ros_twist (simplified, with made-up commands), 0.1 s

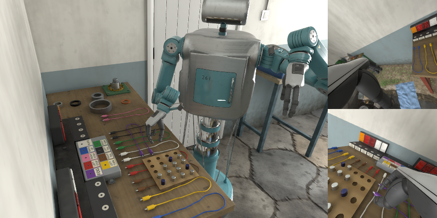R 439 -204 917, 26 21 -94, 69 -72 3, 13, tips 15 27 124, 15 66 125, 6 43 74. L 489 265 1215, 0 0 -100, -100 0 0, 96, tips 15 12 123, 21 -106 124, 4 -106 125. Base. Camera 1286 83 1578, -84 -25 -49, -30 95 3

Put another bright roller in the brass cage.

right_twist: {linear: {x: 0.028, y: 0.243, z: -0.023}, angular: {x: 0.00, y: 0.00, z: 0.00}}
right_gripper: {position: 0.013}
right_thumb: {thumb_x: 0.000, thumb_y: 0.000, thumb_z: 0.000}
right_index: {index_x: 0.000, index_y: 0.000, index_z: 0.000}
right_middle: {middle_x: 0.000, middle_y: 0.000, middle_z: 0.000}
left_twist: {linear: {x: 0.000, y: 0.000, z: 0.000}, angular: {x: 0.00, y: 0.00, z: 0.00}}
left_gripper: {position: 0.096}
left_thumb: {thumb_x: 0.000, thumb_y: 0.000, thumb_z: 0.000}
left_index: {index_x: 0.000, index_y: 0.000, index_z: 0.000}
left_middle: {middle_x: 0.000, middle_y: 0.000, middle_z: 0.000}
cmd_vel: {linear: {x: 0.000, y: 0.000}, angular: {z: 0.00}}
